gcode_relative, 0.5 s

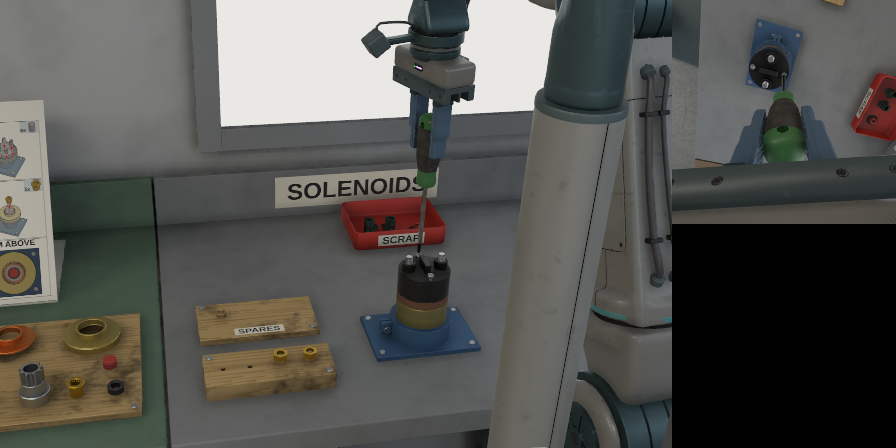R 515 126 286, 0 0 -100, 88 47 0, 31. Base. Camera -546 326 730, 88 -7 -47, -6 -100 3

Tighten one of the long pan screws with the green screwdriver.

G91 G1 X-0.5 Y0.3 Z-8.5 A-0.1 B0.0 C1.1 S21.8
